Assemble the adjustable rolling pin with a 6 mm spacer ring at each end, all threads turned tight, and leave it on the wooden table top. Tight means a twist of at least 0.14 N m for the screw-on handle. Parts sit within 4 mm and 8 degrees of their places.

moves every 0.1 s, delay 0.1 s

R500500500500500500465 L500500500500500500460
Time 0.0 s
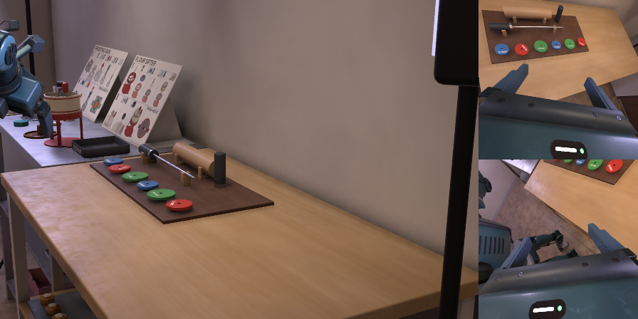C515 R399562546492568573594529484110e380574455 L377563660575565491501486401110e292578699

R504503504499501500500 L503503504501502500460
R509507510498502500500 L508507511503505501460
R516512518497502499500 L515513519506508502460
R523517525495503499500 L521518525508511503460
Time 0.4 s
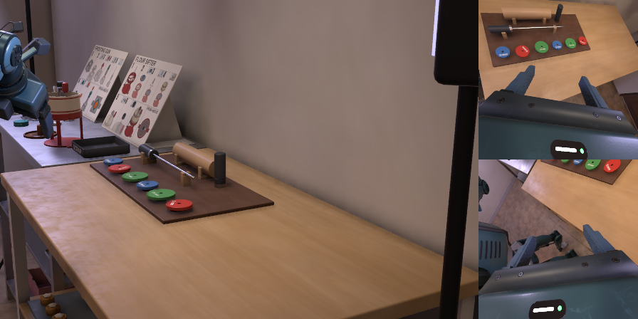C515 R401563548492569572594529482092e381573456 L378564662575566490497488401087e292579698

R528521530494504499500 L525521529509512504466
R530523532494505498500 L526521532510513504500
R530523533495505498500 L526521532511514503500
R530523533495505498500 L526522531511514503500e516499503
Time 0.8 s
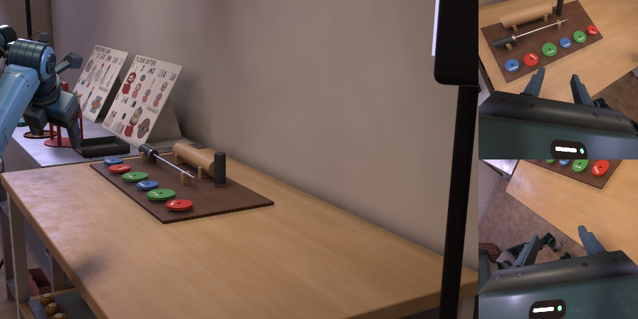C515 R414573562498575566593525474075e393576468 L390574675568572486477503403046e293577699

R531524532494505498500 L526522530511513503500e523505501
R531524532494505497500 L527522529512513503500
R530523532495505497500 L527522528512513503500
R530524531495505497500 L527522527512513503500
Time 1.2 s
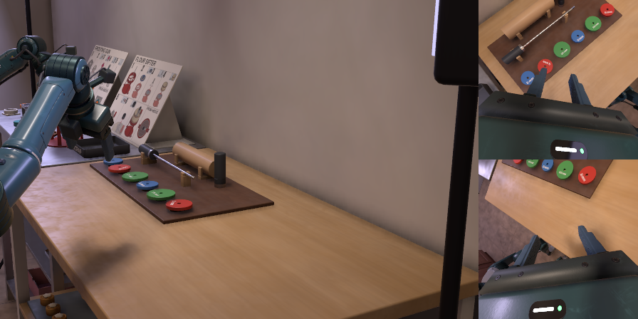C515 R427583575504581559592520466075e402580482 L402583687562577485457517411044e302578699

R531524531495505497500 L527522527512512503500
R531524531495505497500 L527521526513512503500
R531524531495504496500 L527521525513512503500
R531524531496504496500 L528521525513512503500
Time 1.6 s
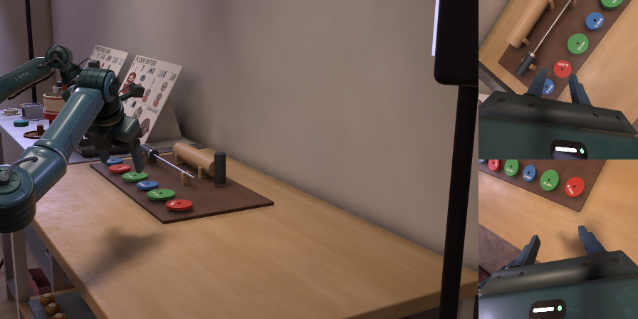C515 R439592587510584553590515459075e408581497 L413592697557582488442529423044e315580698

R531525531496504496500 L528521524513512502500
R531525531496504496500 L528520523514512502500
R530524529496504496500 L527519522513511502500
R528522526496504496500 L526518520512510502500
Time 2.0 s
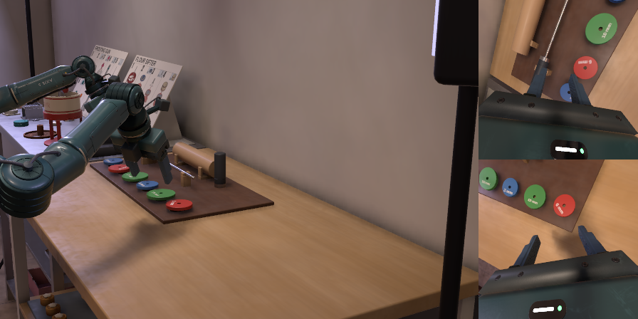C515 R455604601518587545588506453075e411580512 L427602708551586495427541445044e328580695

R522518521497503496500 L521514516511508502500
R515512515 L514509511508505501500
R509507508500501499500 L508504506504503500500
R504502503500501499500
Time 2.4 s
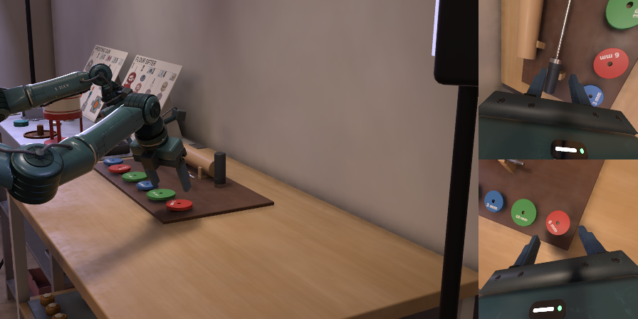C515 R463610609523588541587501450075e412579524 L435608714549587501421545458044e338578691

hold
L500500500
hold
hold
hold
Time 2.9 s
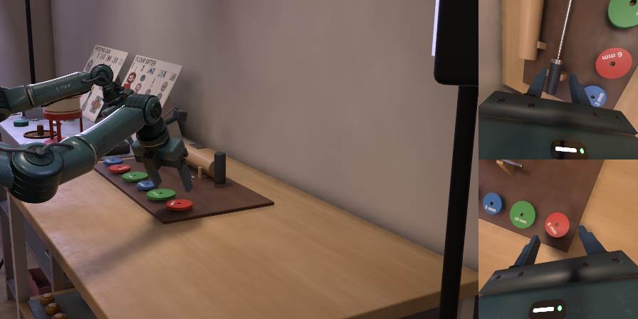C515 R464611610524588541586500450075e412578525 L435608715550587502421546459044e338578690

R501509504 L505507501
R503517509 L511515501
R504524513 L515522501
R506526513 L515524502
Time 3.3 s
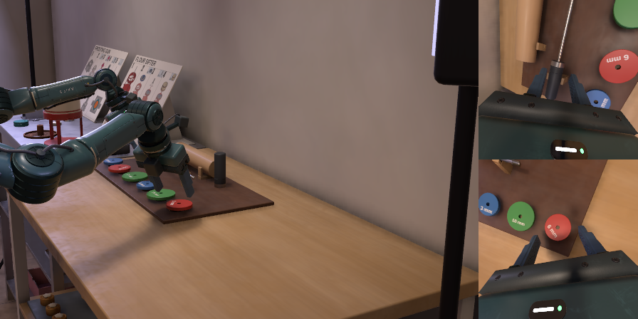C515 R465616612524588541586500450075e411579527 L439612715549587501421546459044e341578689

R505523511 L513520501
R504516508 L509514501
R502508504 L504507500
hold
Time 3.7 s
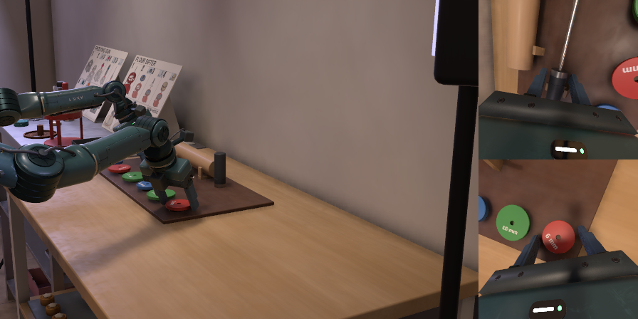C515 R467624616524588541586500450075e409581534 L443620715549587501421546459044e347578685

hold
R500500499500500500475 L500500500501499500474
hold
R500500500 L500501500500500500500
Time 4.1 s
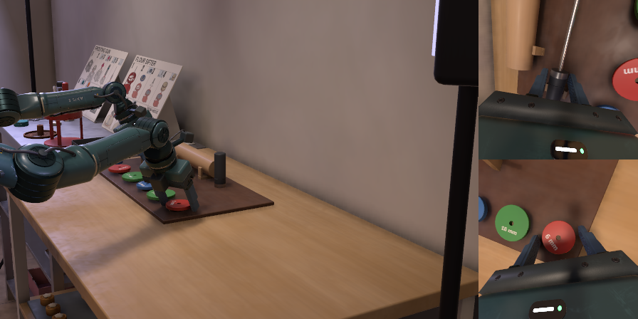C515 R467625616524588541586500450071e409581534 L444620715550587503421546459035e347578685

hold
hold
hold
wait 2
R500488500 L500490501
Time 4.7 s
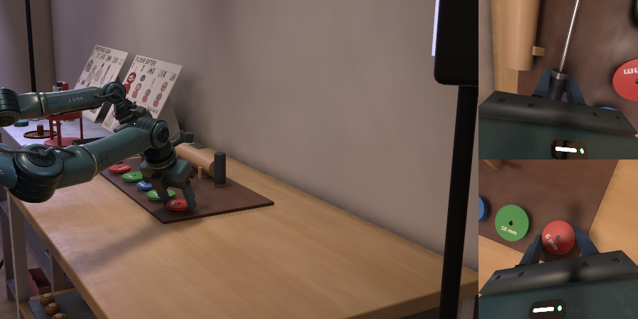C515 R467625616524588541586500450061e409581534 L444620715550587503421546459030e347578685

R499477499501500499500 L500479499499500499500
R494472493506498496500e503505478 L502468493499503495500
R488474487511495494500 L503466485498506492500
R485481482514493492500 L504477478497508489500e485511504
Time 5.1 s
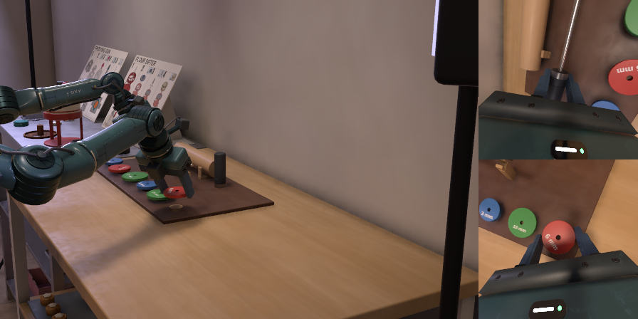C515 R465615615527585546587499451061e410581530 L444611713553585500422549461030e346577686

R483488481516493491500 L504490474496509486500
R482491481516493491500 L503496473495510485500
R482491481516493491500 L503495473495510485500
R482490481516493491500 L503495472496510485500
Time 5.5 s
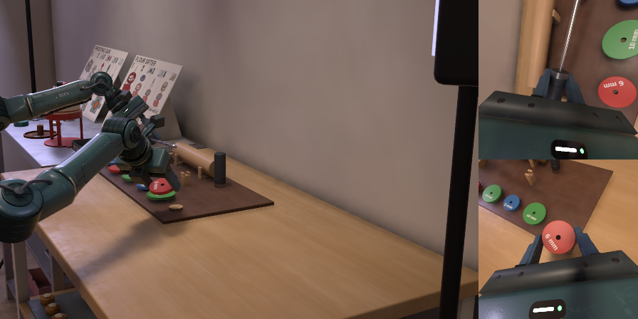C515 R458609607532568566592496460061e406590509 L445606702568572486428561468030e338583688

R481490480516493491500 L503496471496510485500
R480490478516494492500 L502495470496509485500
R479491476517495492500 L502495468497508484500
R478492475518495493500 L502495466498508484500
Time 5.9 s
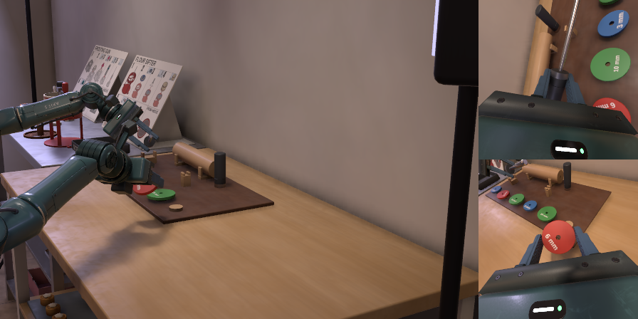C515 R449605598532545583594492467061e397596490 L445604689579554471439575473030e332591687

R477493474518495494500 L501495465499508484500
R477493474517496495500 L500495466500507485500e491523486
R477495474517497495500e468505470 L500496467500505485500e492523484
R476495473517498496500e456521481 L500496466500504485500
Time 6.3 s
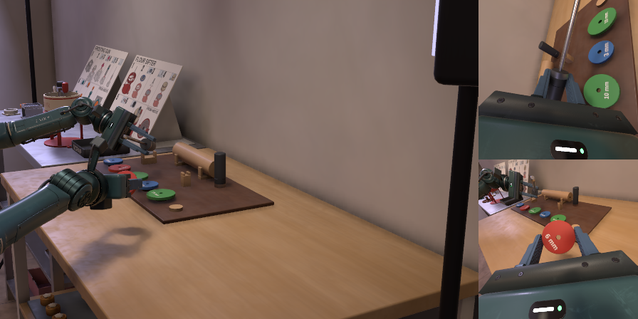C515 R438602587530519593595491472061e384597473 L445602674586534462456587477030e326600682

R475496472517498497500e443534492 L500495465500504485500
R473495470518498497500e434540504 L499495462501504484500
R472495468520498497500e429539513 L499496460502504483500
R473496470520498497500 L498496460502503484500
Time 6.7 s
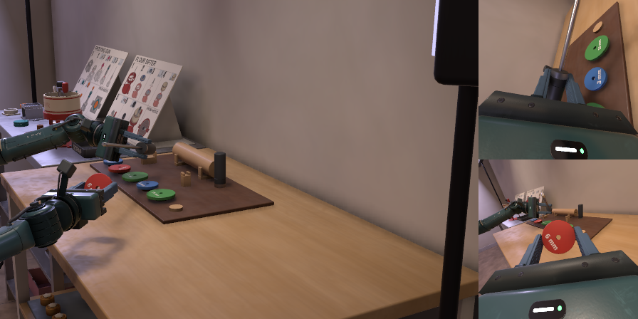C515 R427600574528493596596493472061e362608469 L444600658589513457476595479030e323610675

R475497475519498497500 L498496461502502485500
R483499490514499498500 L499497468502502487500
R494501507508499499500 L499498478501502491500
R500502513 L499499488500501495500
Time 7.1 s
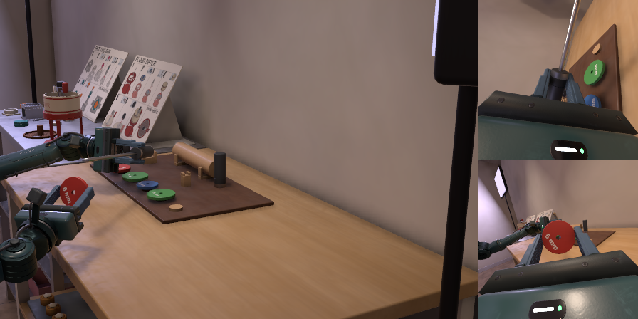C515 R418599567526470592596496472061e339619478 L443599644589495454496598482030e321618663

L500499495
hold
R500500500
hold
hold
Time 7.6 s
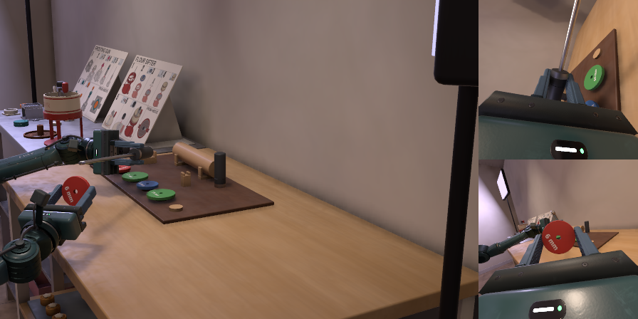C515 R418599569525469592596496472061e340621481 L443598641588493454499598482030e321620660

hold
R499491503
R499481506
R499474508
R500473508501500500500
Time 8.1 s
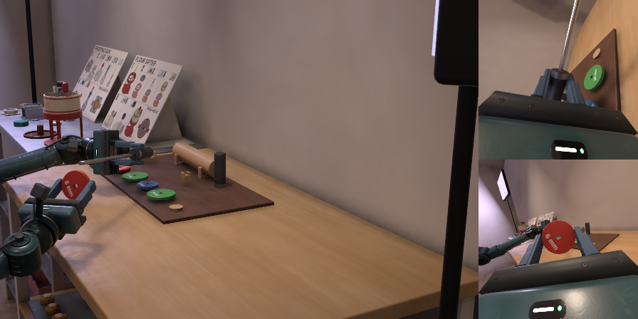C515 R418595571525469592596496473061e342620480 L443598642588493454499598482030e321620660

R500480508
R500488508
R501495505
hold
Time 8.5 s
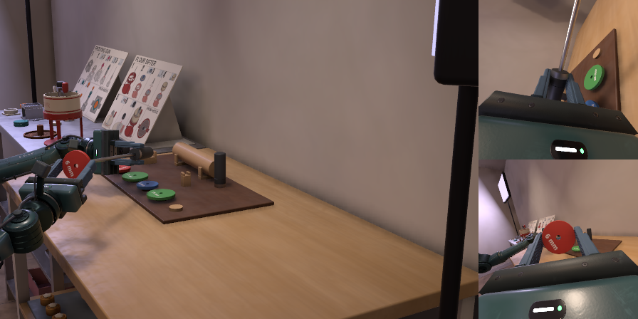C515 R418587574525468592596496473061e347619479 L443598642588493454499598482030e321620660

R500500500
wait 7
R500500502
R501501504
R501501505
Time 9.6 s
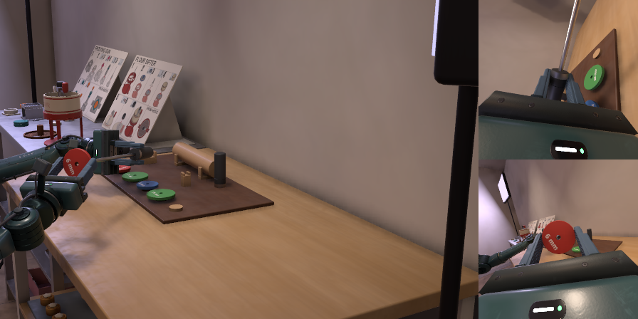C515 R419586575525468592596496473061e348619479 L443598642588493454499598482030e321620660

R501501505
R501501505
R502500505498501500500
R502499505494501501500
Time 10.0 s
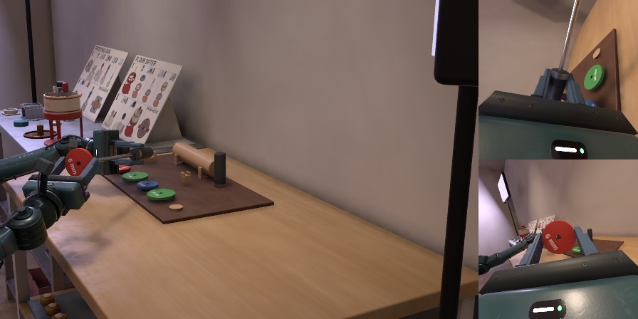C515 R419587577525468592596496473061e349620480 L443598642588493454499598482030e321620660

R501499505492500502500
R501500505494500502500
R501500505
R501500505500500500500
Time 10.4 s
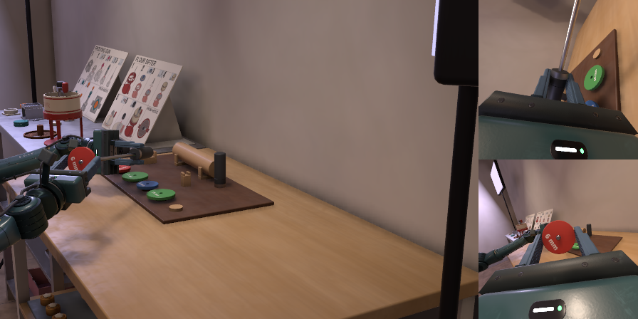C515 R420587579526476594596496472061e356615474 L443598642588493454498598482030e321620660

R501501504503500499500 L499500500501500499500
R501502504505500498500
R501502504507500498500 L500500499
R501501504506500499500
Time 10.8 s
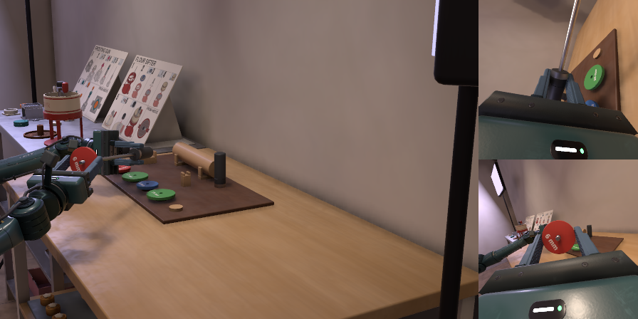C515 R420587581526474593596496472061e354618479 L443598642588492454499598482030e321620660

R500501502504500499500
hold
R500500500500500500500
hold
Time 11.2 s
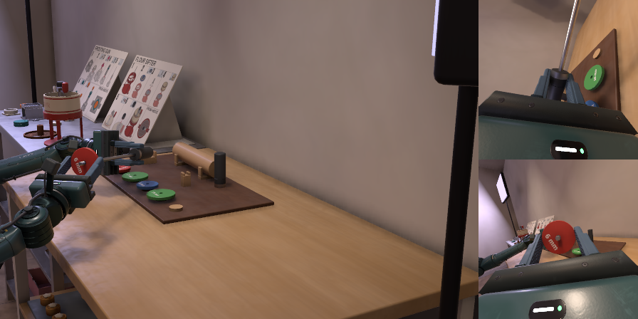C515 R421588582525467591596496472061e351622485 L443598641588492454499598482030e321620660

hold
R500500500500500500514
hold
hold
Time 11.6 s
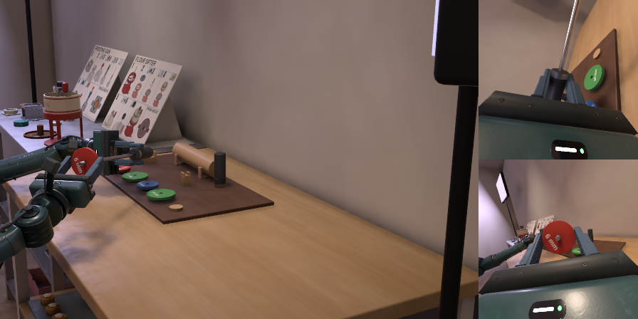C515 R421588582525468591596496472064e351621484 L443598641588492454499598482030e321620660

hold
R499500498
R498502493
R497505487
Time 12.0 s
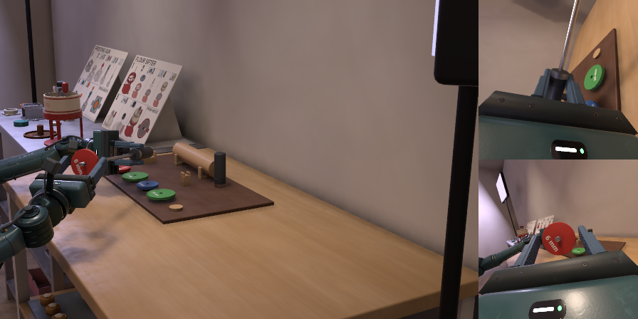C515 R421588582525468591596496472075e351621484 L443598641588493454499598483030e321620660

R495507482
R495507480
R496505483
R497503489
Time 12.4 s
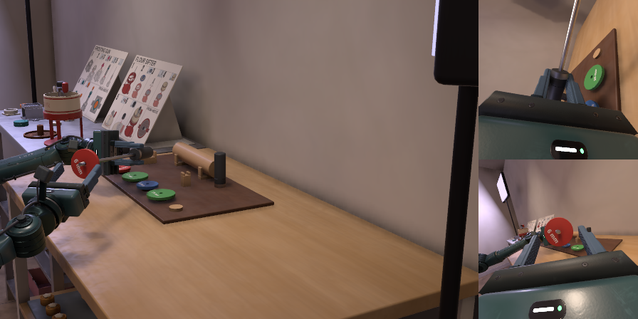C515 R419590575525468591596496472075e345621481 L443598641588492454499598483030e321620660

R499502495
hold
R500500500
hold
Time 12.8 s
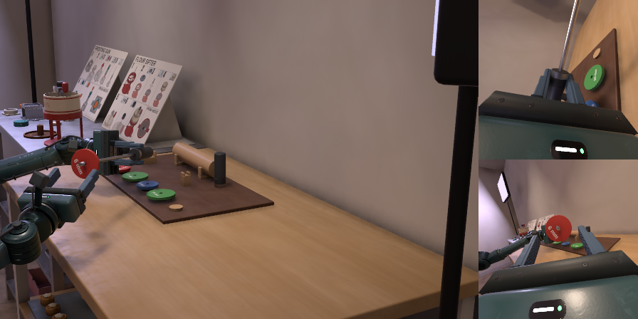C515 R418591572525468591596496472075e343620480 L443598641588492454499598483030e321620660

L500499500499500500500 B500500501
B501501507
B501502517
B502502530
B503503541
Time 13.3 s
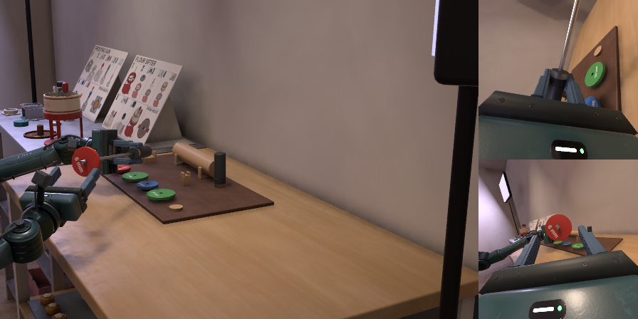C515 R418591575523468592597496474075e345620481 L441598645589492456500598482030e319620660

B504504551
B505506559
B505506566
B505507572
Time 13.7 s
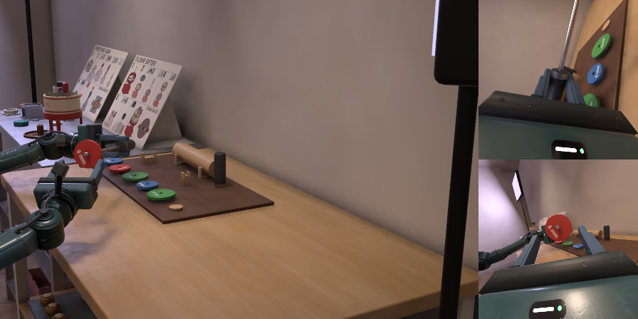C515 R417591593509468594599496489075e358620490 L429598666595492469502598482030e306620663

B505507576
B506507578
B506507578
B506507575
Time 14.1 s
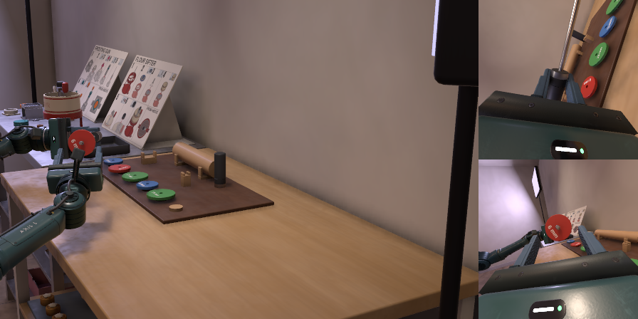C515 R410591617491468594600496508075e376620507 L409598691599492489506598483030e286620664

B505506572
B505505566
B504505559
B504505550
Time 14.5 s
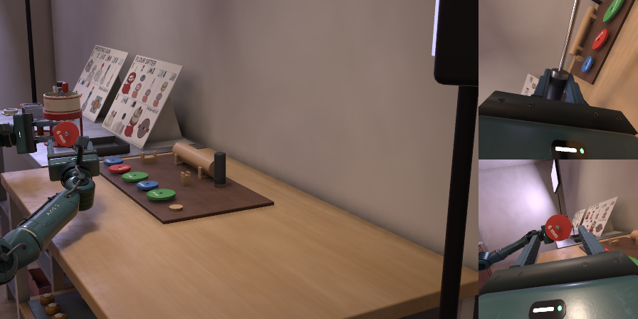C515 R397591645468468589594496533075e389620526 L377598716599492513510598485030e267620660

B503504541
B502503530
B501501518
B501500507
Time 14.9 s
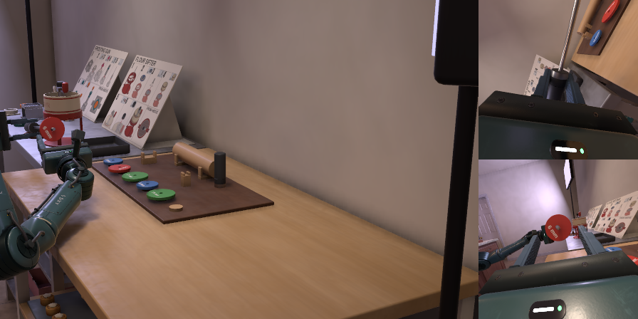C515 R387591657457468584589496544075e394620539 L358598725596492526512598486030e256620656

hold
L500500500
hold
hold
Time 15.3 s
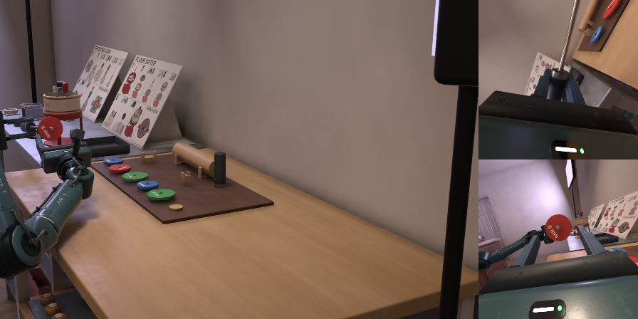C515 R386591658456468584589496545075e395620540 L356598726596492527512598486030e255620655

hold
R507501503497501498487
R515502508494502495500
R523503512491503493500
R530504515489504491500
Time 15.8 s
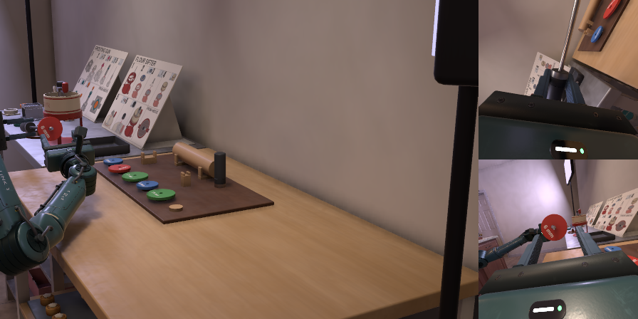C515 R389592660456473586589495544062e399618540 L356598726596492527512598486030e255620655

R534504517487505489500
R535505517486506489500
R536505516486506489500
R536505516487505489500
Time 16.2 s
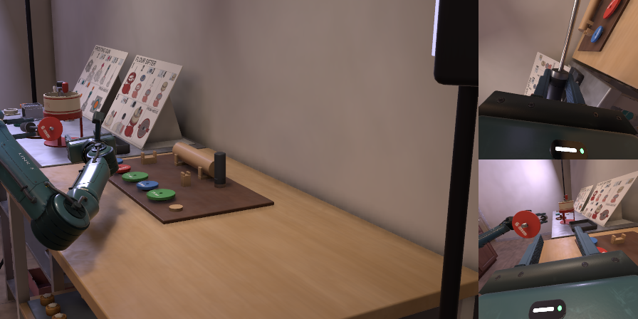C515 R403594667460496591591490540062e419605542 L356598726596492527512598486030e255620655

R536505516487505488500
R536506516487505488500
R537506515487505488500
R537507515486504488500
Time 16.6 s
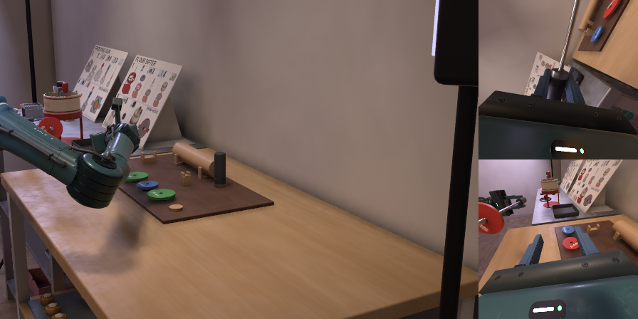C515 R419596674468521592592482536062e434587548 L356598726596492527512598486030e255620655

R538506515486504488500
R537506515487505488500
R536507515487505488500
R536507515487504488500
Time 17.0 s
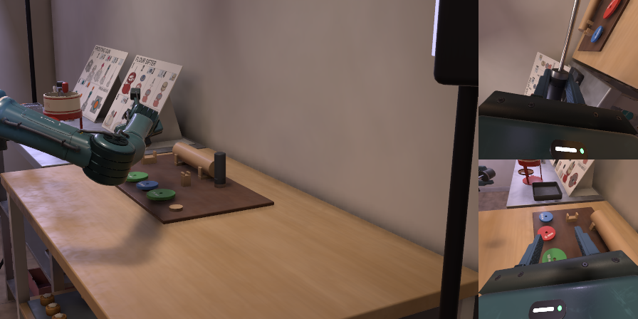C515 R435599680480544587590473534062e438580557 L356598726596492527512598486030e255620655

R537507514487504488500
R537507514487504487500
R537506514487503487500
R537506514488503487500
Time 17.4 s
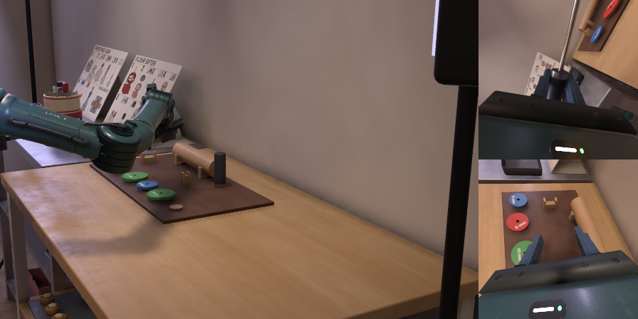C515 R452603686494563577586464536062e439578570 L356598726596492527512598486030e255620655

R535507513488503487500 L500500500500501500500
R531506512489503488500
R524504509492502491500
R516503506495502494500
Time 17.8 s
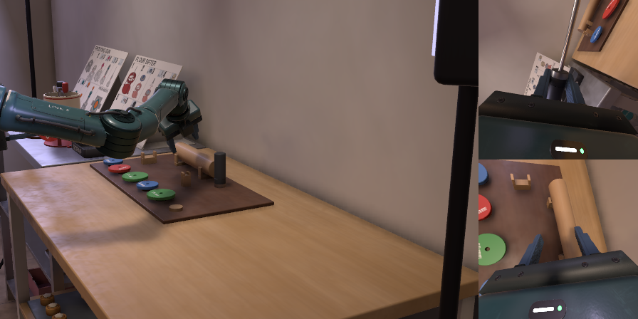C515 R467605691510576564581456539062e438574585 L356599726596492526511598487030e256620656

R508502503
hold
hold
hold
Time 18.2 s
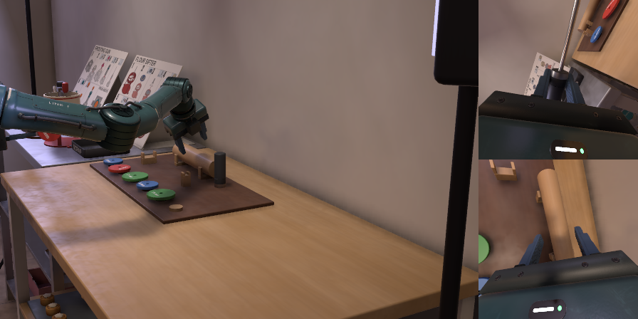C515 R471606692515578560579454540062e437572590 L356599726596492526511598486030e255620656

hold
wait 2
R499505506
R499511512500499500500
R498517518
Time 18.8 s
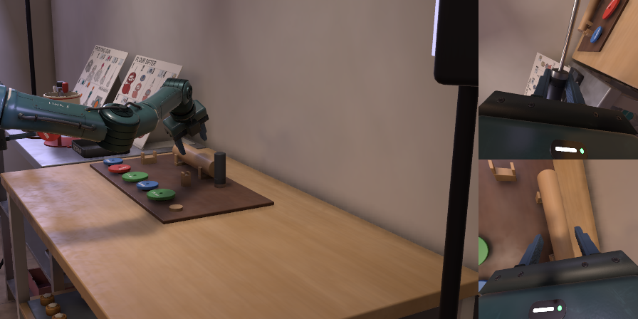C515 R471608694515578561579454540062e436572590 L356598726596492526511598487030e255620656

R499520521
R501521521
R502520518
R502516513
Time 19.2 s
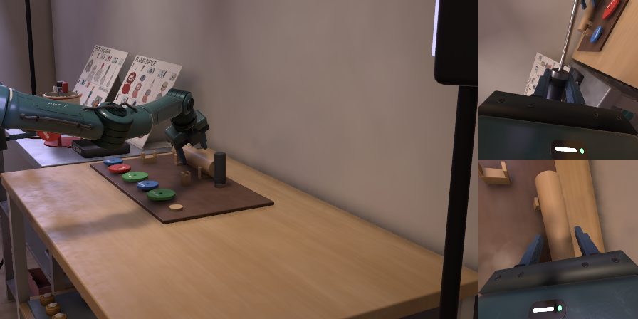C515 R472616703514578560579454541062e431574601 L356599726596492526511598486030e255620656

R502511509
R501505504
R500502501
hold
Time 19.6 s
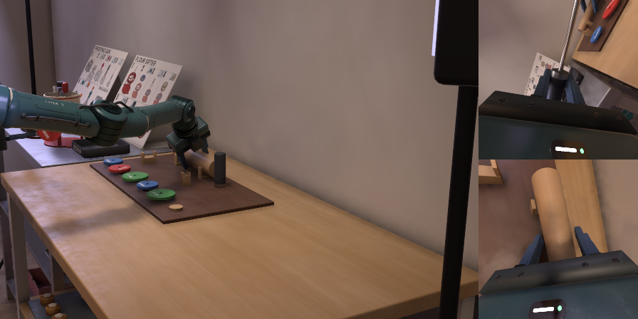C515 R472620706514578561579454541062e427573608 L356599726596492526511598486030e255620656

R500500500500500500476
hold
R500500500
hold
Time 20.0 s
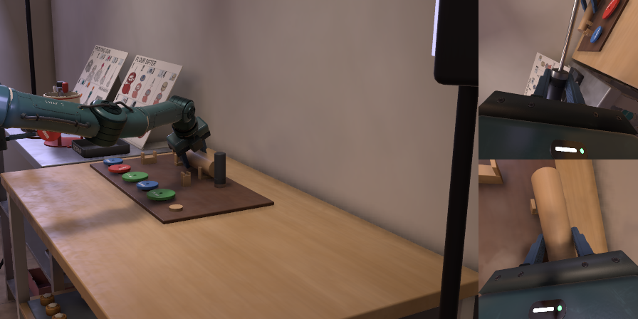C515 R472620706514578561579454541050e427573608 L356599726596492526511598486030e255620656

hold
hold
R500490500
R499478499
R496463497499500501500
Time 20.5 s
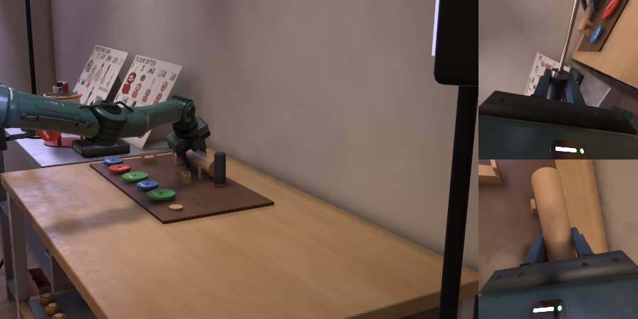C515 R472620706514579560579455541049e427573608 L356599726596493526511598486030e255620656

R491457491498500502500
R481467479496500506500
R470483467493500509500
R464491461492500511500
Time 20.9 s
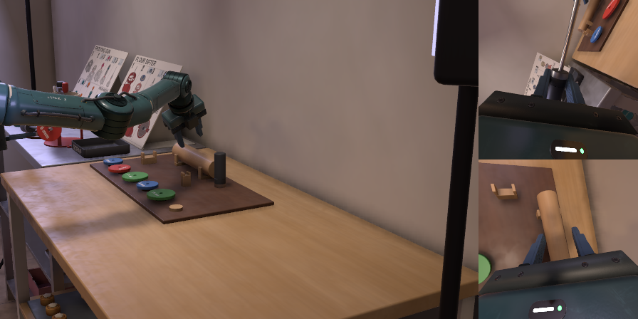C515 R468604702511581558581459542049e433569601 L356599726596492526511598486030e256620656

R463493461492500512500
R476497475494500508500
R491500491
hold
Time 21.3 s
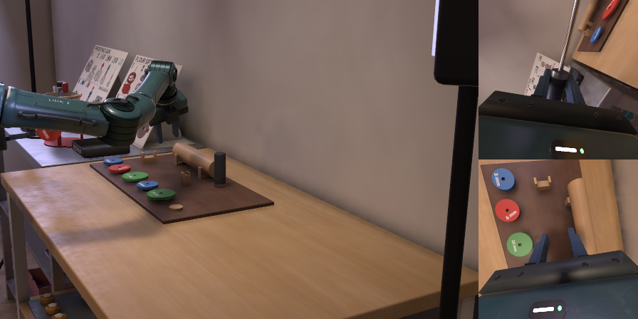C515 R454600687500587550586474545038e438569589 L356598726596492526511598487030e256620656

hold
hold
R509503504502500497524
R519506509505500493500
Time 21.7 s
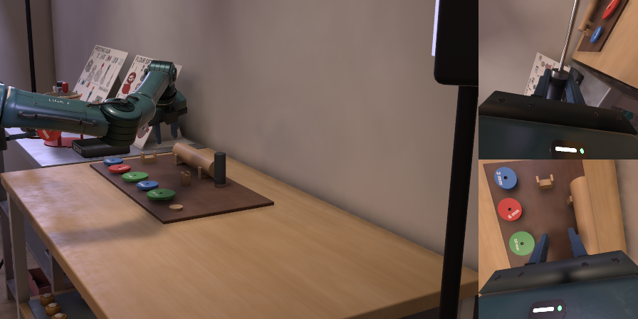C515 R454601687499587549586475545038e438569589 L356599726596492526511598486030e255620656

R528509513507499491500
R532510514508499489500
R527508512507500491500
R519505509505500493500
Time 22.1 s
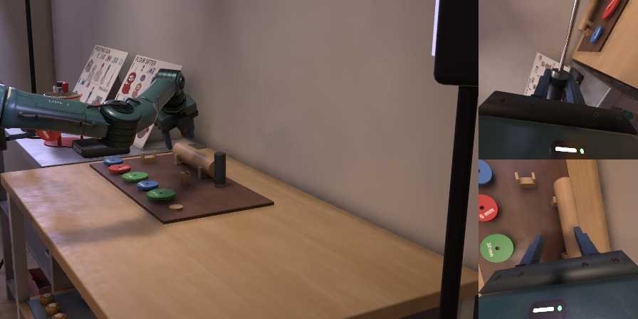C515 R463604691507583556582463543060e437571590 L356599726596492526511598486030e255620656

R509502505
R503501501
hold
hold
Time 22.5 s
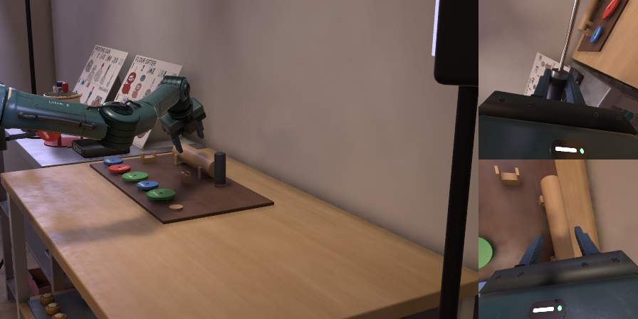C515 R470606694514579560579454541062e436572591 L356599726596492526511598486030e255620656

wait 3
R501509507
R503519514
R504526520
R505527521
